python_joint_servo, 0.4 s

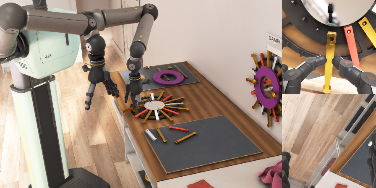R joints 126 20 -114 109 -69 28 87, 479 -74 269, 0 0 -100, 0 100 0, 126, tips 0 -75 145, 23 74 147, 0 74 147, -23 74 147. L joints 99 61 -126 132 -67 -14 -48, 347 290 42, -2 0 -100, 91 -41 -2, 7, tips 0 14 144, 23 -78 145, 0 -11 146, -23 -79 144. Torso joints 704. Base. Camera 1490 -1001 939, -59 68 -43, 77 63 -4
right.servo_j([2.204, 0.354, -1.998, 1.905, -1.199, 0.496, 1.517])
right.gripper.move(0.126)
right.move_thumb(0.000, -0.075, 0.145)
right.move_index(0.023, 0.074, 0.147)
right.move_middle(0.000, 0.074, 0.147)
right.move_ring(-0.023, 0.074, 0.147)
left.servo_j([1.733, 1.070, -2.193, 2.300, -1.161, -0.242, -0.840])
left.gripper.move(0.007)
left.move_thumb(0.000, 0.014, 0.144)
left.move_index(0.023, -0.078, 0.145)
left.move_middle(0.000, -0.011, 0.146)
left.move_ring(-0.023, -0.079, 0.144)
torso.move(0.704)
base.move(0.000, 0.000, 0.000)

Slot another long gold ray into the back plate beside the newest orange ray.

left.servo_j([1.717, 1.081, -2.195, 2.278, -1.137, -0.243, -0.872])
left.gripper.move(0.000)
left.move_thumb(0.000, -0.001, 0.137)
left.move_middle(0.000, 0.013, 0.134)
left.move_ring(-0.023, -0.078, 0.145)
